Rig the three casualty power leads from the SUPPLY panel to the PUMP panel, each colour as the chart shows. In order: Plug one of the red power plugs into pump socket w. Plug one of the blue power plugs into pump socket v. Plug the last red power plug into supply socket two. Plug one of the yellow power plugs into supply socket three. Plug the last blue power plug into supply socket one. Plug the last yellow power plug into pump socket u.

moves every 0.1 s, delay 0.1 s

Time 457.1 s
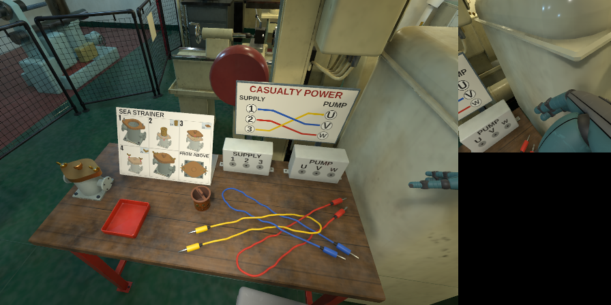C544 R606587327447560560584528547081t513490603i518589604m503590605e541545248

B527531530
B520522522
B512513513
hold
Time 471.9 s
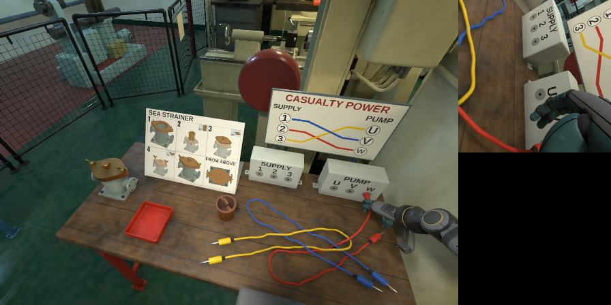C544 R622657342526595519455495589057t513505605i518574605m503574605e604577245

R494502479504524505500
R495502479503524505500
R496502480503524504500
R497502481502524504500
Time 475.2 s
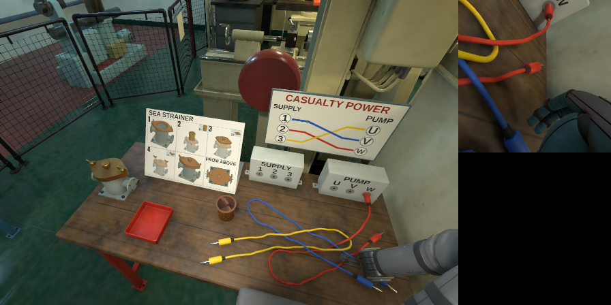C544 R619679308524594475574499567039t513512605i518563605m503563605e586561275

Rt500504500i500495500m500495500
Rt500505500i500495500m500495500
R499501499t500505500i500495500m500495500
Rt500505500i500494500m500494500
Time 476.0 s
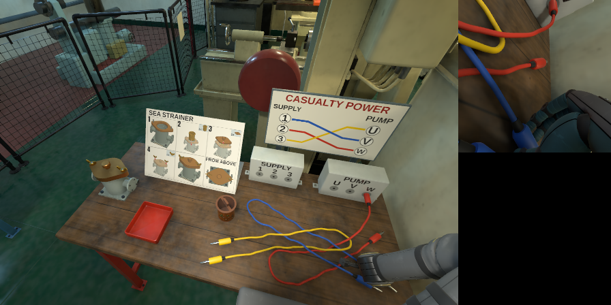C544 R619681307524594476574498567019t513522605i518554606m503552606e587562275

Ri500492499
R500501500t500503499i500494499m500498499
R502495502t500511498i500495498m500495499
R504487504t501519495i500491496m500493498
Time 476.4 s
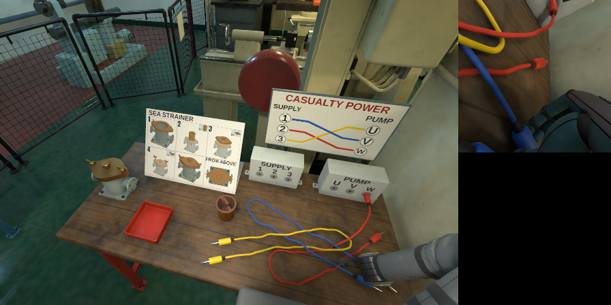C544 R619681307524594476574498567017t513521605i518550606m503551605e587561275

R513476511502495501500t502522493i499489495m501493497
R523468518506489503500t501517495i499491496
R530465522508483503500i499491497
R533465522509479503500t501518495i500489496m500493497
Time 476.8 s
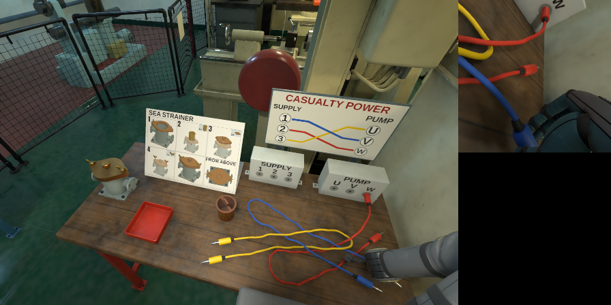C544 R624673311524595481569497572015t513523605i517550605m504550605e583556270

R527467516508478503500t502521494
R518468509507477503500t502522493i499487495m500492497
R506471503506476502500
R497473501505476501500
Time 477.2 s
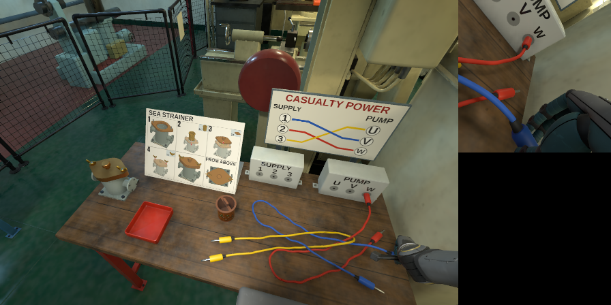C544 R631663317523597495550492586014t513523605i518549606m504550605e583554258

R489476503504476500500
R485478506504476499500
R482482509503475499500
R481486512503475498500
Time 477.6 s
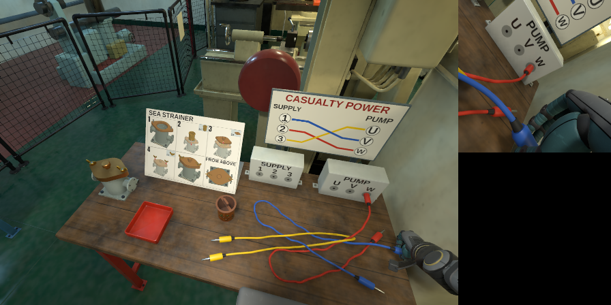C544 R627656318523597505525489596014t513523605i517550606m504550605e585557241

R481489515502475498500
R482492517501475498500
R483494518500475498500
R485496520500476497500e521527489
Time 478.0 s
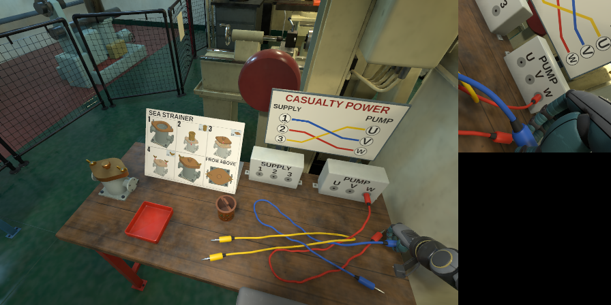C544 R621652323523596513497487599014t513523605i517550606m504550605e591566231

R487498521499476497500e523527497
R490500523499476497500e524527504
R492501524498476497500e525529510
R493502525497476497500
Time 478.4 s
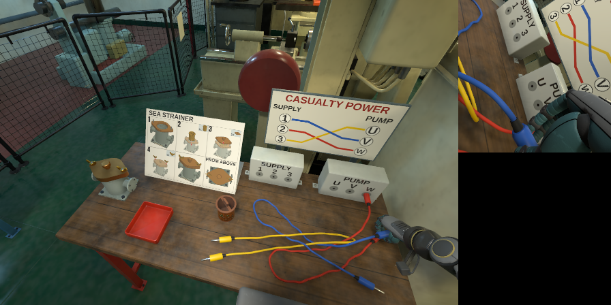C544 R617652330522596518469489595014t513523605i517550606m504550605e598574231

R495502527497476497500
R496502527497476496500
R497503528497476496500m500491496
R497504528497476495500
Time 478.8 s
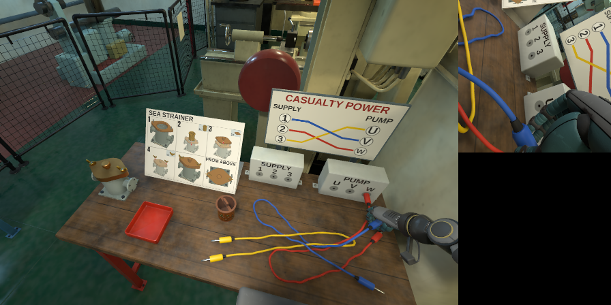C544 R615653338521596521444494583014t513523605i517550606m504550605e606583238

R498506528497476495500
R498508528497476495500
R499510528498476495500
R499513527498476495500
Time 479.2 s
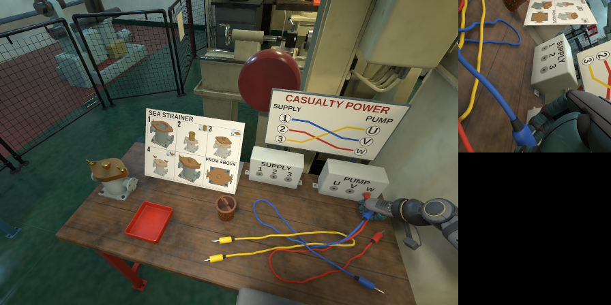C544 R615655347520595523424500565014t514523605i517550606m503549605e610590250

R500518526499477495500
R502522524499477494500
R503527522500477494500
R503530520500477494500
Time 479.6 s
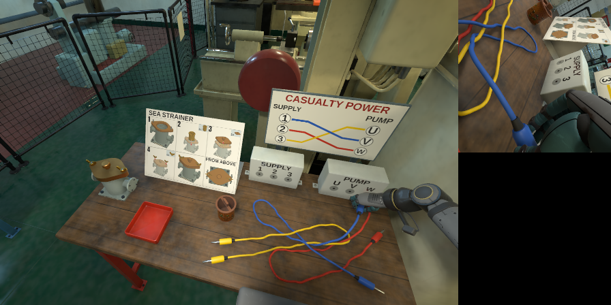C544 R615661356519594527410506542014t514523605i517550606m503549605e612599262

R503527516500483495500
R502521512500490497500
R502513507t499517495i500490497m501494497
Rt498516495i500491497
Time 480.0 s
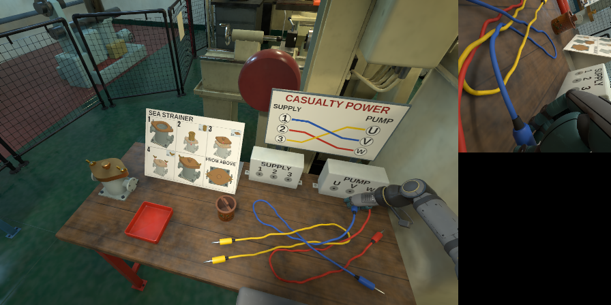C544 R616669361518594531404510525014t515523605i517550606m503549605e611605270

hold
hold
hold
R498499508
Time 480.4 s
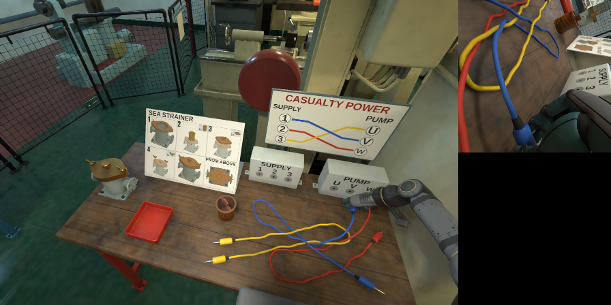C544 R616670362518593531404510525014t514523605i517550606m504549605e611605271

R497499514
R498499517
R500500515
R501500512
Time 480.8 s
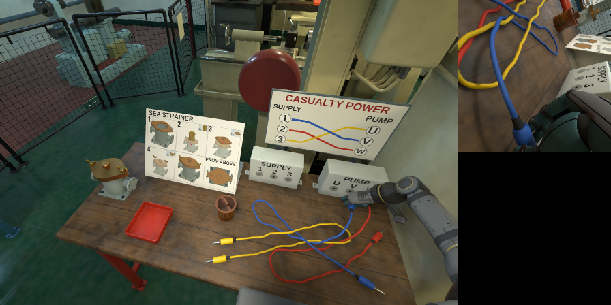C544 R616670365518594531404510525014t514523605i517550606m504549605e610606275

R502499509
R503499507
R504499506t497516495
hold
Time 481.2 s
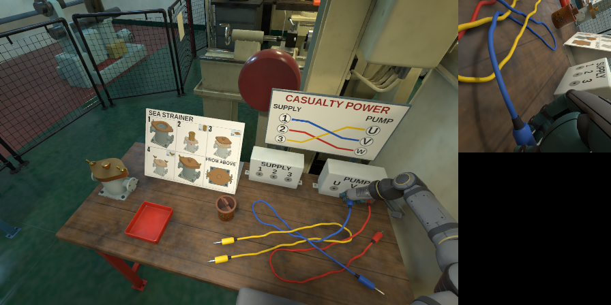C544 R616670368518594531404510525014t514523605i517550606m504549605e609607279

R502500502
hold
Rt498518495i500489496m500492497
Rt497516496i500491497m500493497
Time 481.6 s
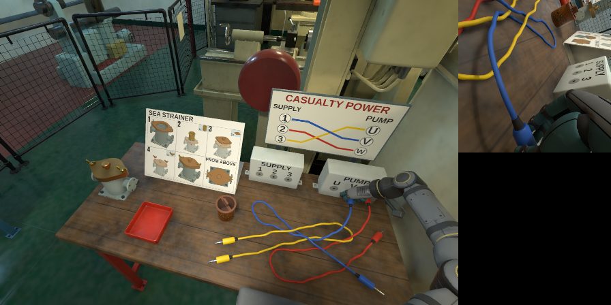C544 R617670369518593531404510525014t514523605i517550606m504550605e608607279

hold
R502499502t499526490i499485494m501490495
R504499505500499500500t503539480i498475488m501485492
R505499507t506548468i497468480m501481488
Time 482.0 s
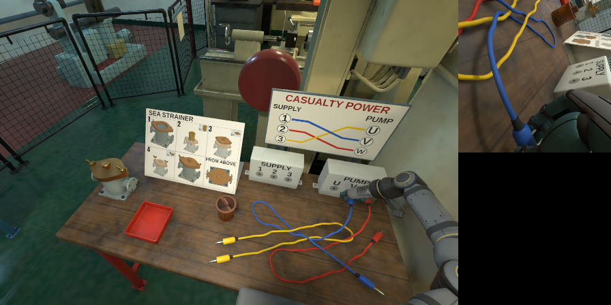C544 R617670369518594531404510525014t513524605i518550606m503550605e608607280

R505499509m501480488
R505499510t505546469
R505500509
R505500509
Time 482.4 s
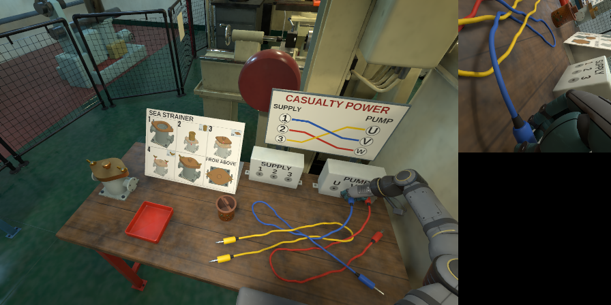C544 R619670371517594531403510524012t515525605i519550606m505550605e607608284

R505499508
R506499510
R506499512
R507499512t506546468i496467479m499481490
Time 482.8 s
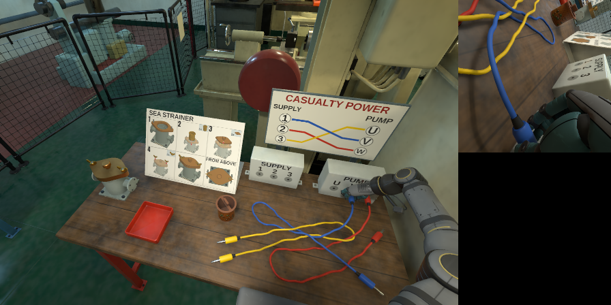C544 R619670373517594530403510523012t515526604i519550606m505551605e606609286

R507499513
R507500513
R506499512
R505499510
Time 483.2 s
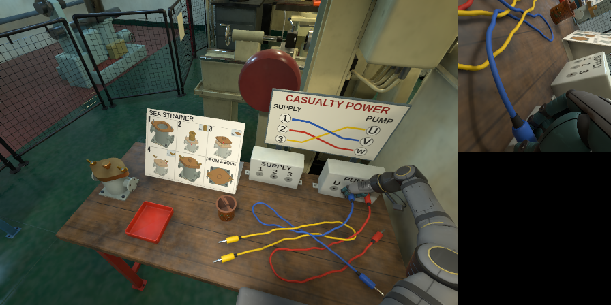C544 R620670375517594531403510523012t516526604i519550606m506551605e603610290

hold
hold
hold
hold
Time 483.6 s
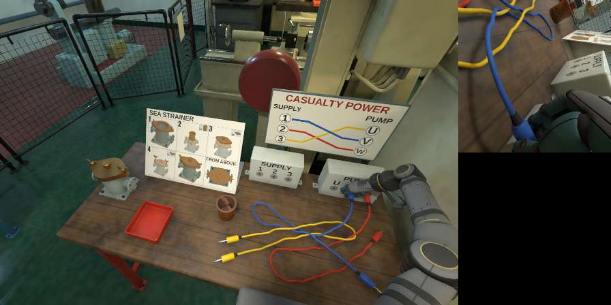C544 R620670376517594530403510523012t518527604i519551606m506552605e603611292

R502499503
R500499500
R499500498
R498499497
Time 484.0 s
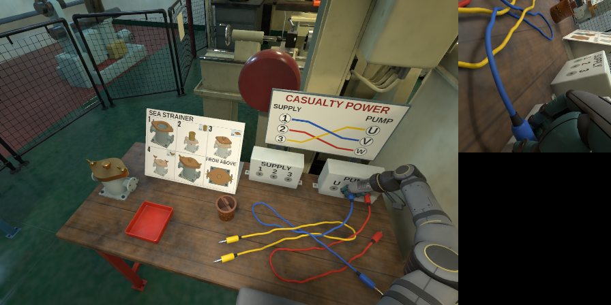C544 R620670375517594531403510523012t517526604i519550606m506551605e604610289

R499499497
hold
hold
hold
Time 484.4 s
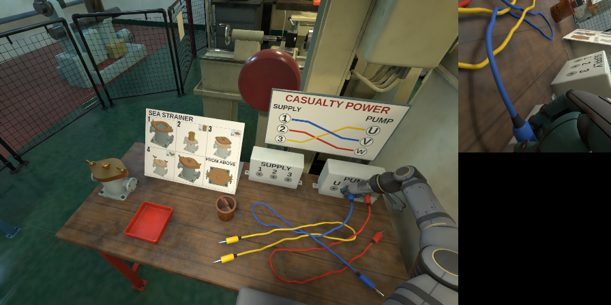C544 R620670374518593531403510524012t516526604i518550606m506551605e605609287

hold
Rt502527489i498482492m499489496
R500498500t501500500i500499500m500499500
Rt500499500i501501500m500501500
R500498500t500499500i501502500m500502500
R500497499t500499499i500502499m500502499
R499496498t500499499i500502499m501502499
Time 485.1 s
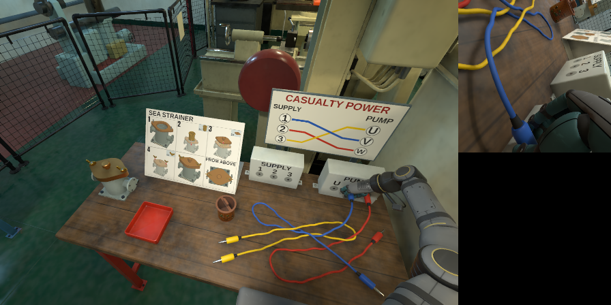C544 R620670375518593531403510524018t516523605i518553606m506553605e605609287

R498491496t499494499i500508499m500508500
R497484492500501500500t498489500i500515499m499513501e508493486
R497472482501505501500t498485500i499517499m498517500e514482468
R498464470502511502500t498486500i499514500m498515500e518474449
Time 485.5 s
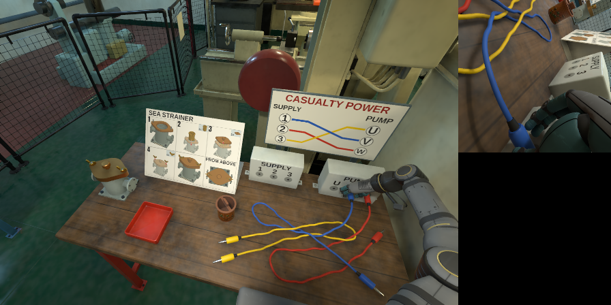C544 R619667373518593531404510525034t515516604i518563605m506563605e607606282

R501470458502516503500m498509500
R505483451502520505500m499503500
R508496449502523506500
R511503450503524506500
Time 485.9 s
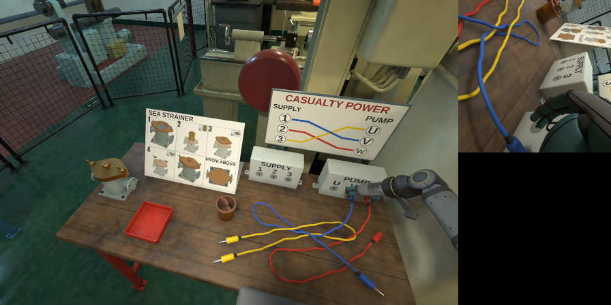C544 R620658360521593530409507542056t513505604i517574605m504574605e612598262

R512508452503524506500
R513511453503524505500
R514517454503524505500
R515522457504523505500
